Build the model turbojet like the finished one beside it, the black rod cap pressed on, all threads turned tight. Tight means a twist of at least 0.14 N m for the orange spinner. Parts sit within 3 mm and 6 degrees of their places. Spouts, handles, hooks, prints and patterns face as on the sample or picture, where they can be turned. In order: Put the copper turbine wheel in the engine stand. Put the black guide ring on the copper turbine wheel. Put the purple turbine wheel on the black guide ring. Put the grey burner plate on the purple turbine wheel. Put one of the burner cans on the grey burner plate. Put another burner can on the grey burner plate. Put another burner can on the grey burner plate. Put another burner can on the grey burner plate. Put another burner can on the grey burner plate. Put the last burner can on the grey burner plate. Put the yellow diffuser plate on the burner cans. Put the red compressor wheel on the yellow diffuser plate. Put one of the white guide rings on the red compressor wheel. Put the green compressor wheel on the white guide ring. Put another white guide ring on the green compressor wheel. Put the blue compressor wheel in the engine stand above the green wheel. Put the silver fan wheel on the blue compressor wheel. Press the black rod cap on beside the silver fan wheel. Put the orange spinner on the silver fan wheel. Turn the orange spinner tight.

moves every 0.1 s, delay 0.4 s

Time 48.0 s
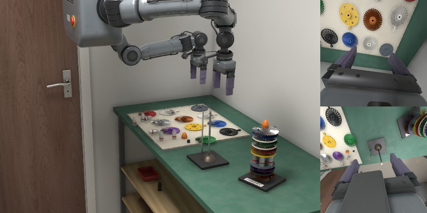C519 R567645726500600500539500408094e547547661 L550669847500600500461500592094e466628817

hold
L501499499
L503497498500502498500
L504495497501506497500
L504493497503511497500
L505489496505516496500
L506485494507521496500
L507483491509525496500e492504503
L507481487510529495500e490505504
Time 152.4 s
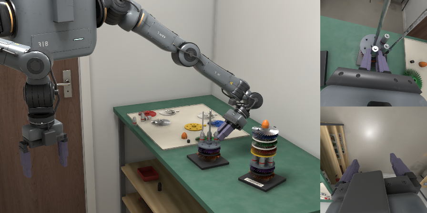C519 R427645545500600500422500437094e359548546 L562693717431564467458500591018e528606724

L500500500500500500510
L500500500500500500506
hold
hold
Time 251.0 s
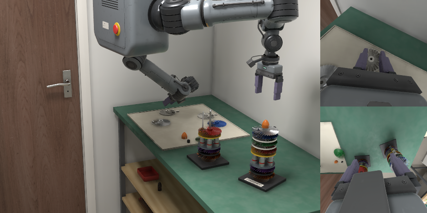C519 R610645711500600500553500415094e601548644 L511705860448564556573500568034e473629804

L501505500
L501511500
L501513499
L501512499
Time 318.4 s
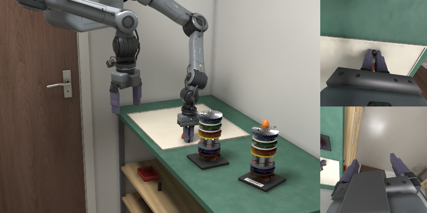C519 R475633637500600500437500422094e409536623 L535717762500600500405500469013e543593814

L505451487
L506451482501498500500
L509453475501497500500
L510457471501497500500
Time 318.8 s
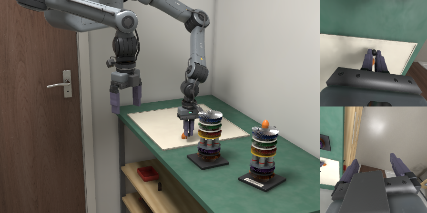C519 R475633637500600500437500422094e409536623 L535706761500600499405500469013e545589817

L511460466500496500500
L512462463500496500500e508486472
L513463463500496500500e508482469
L512465465500496500500e508477466
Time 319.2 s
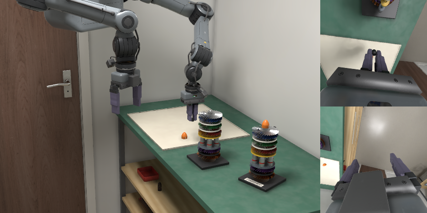C519 R475633637500600500437500422094e409536623 L539685752501600500406500466013e549580817

L510473471501497500500e507476471
L508482478500498500500e504481476
L505497487e501491486
L502508495
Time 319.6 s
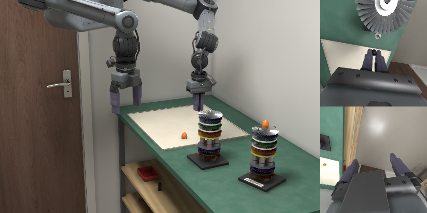C519 R475633637500600500437500422094e409536623 L544668736501600499408500460013e553574806

L500508499
hold
hold
hold
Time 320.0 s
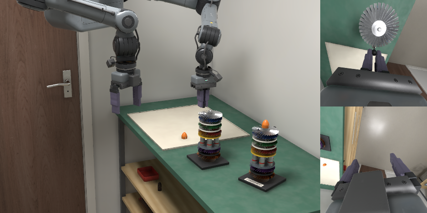C519 R475633637500600500437500422094e409536623 L547663728500600500409500458013e555566795

L499501500
L499503500
L500505500
L500505500
L500505501
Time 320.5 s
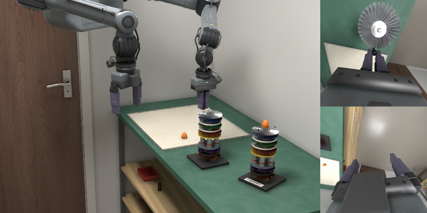C519 R475633637500600500437500422094e409536623 L547664728501600500409500458013e555567795

L500504501
L500504500
L500505500
L500505500
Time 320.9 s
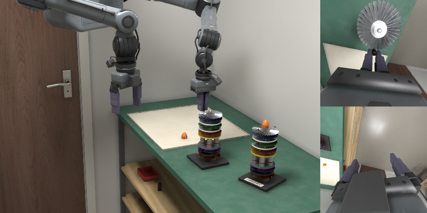C519 R475633637500600500437500422094e409536623 L547666728501600500409500458013e554568795

L500503500
hold
hold
L499504500
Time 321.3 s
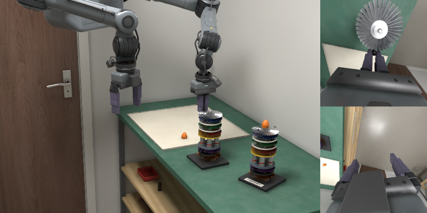C519 R475633637500600500437500422094e409536623 L547668728501600500409500458013e554569795

L499505500
L499507500
L499508501
L499509501
L499511501
L499512501
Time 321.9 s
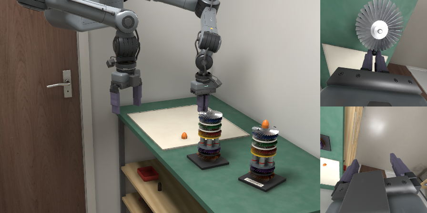C519 R475633637500600500437500422094e409536623 L547668728501600499409500458013e554569794

L499512501
hold
hold
hold
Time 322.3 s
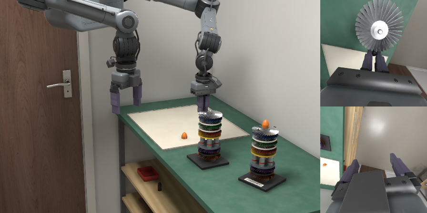C519 R475633637500600500437500422094e409536623 L547669728501600499409500458014e554569794

L499507502
L499505502
L499502502
L499500501501500500511
hold
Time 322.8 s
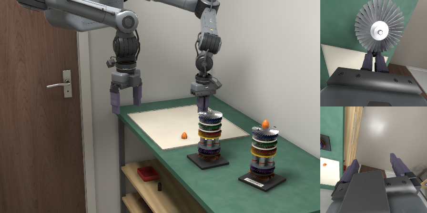C519 R475633637500600500437500422094e409536623 L547669728501600499409500458013e554570794

hold
L499500501
L500498500
L500492500
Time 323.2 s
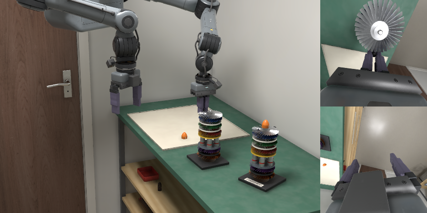C519 R475633636500600500437500422094e409536623 L547669728501600499409500457013e554570794

L500484500500499500520
L500478501500498500500
L499479504500497500500e504485504
L497492510500493501500e504486507
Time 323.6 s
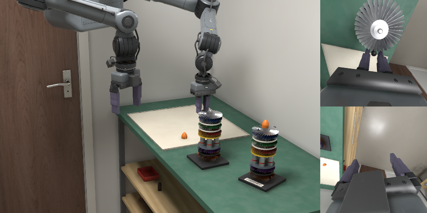C519 R475633637500600500437500422094e409536623 L547669728501600500409501458024e554569794

L495507516500488501500e502496512
L493518521500484500500e499508515
L492523522500482500500
L492524523500482500500
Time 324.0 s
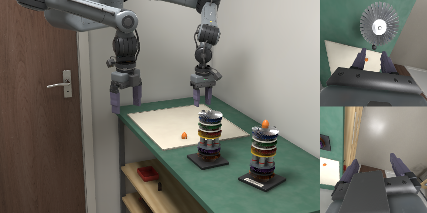C519 R475633637500600500437500422094e409536623 L547660729501600499411500454044e555565796

L492523523500482500500
L492523523500482500500
L492523523500482500500e494516520
L492523523500482500500
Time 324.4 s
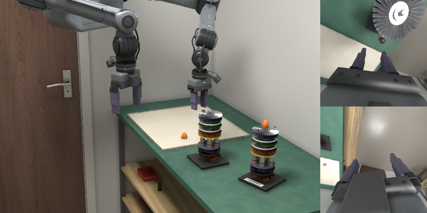C519 R475633637500600500437500422094e409536623 L544668738500600500425500433044e555566802

L492524523500482500500
L493523523500482500500
L492523523500482500500
L492523523500481500500
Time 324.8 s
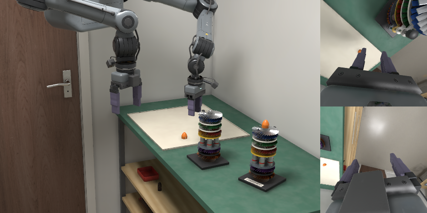C519 R475633637500600500437500422094e409536623 L540679748500600500447500415044e553573811

L492523523500482500500
L493523523500482500500
L493523523500482500500
L493523522499483500500
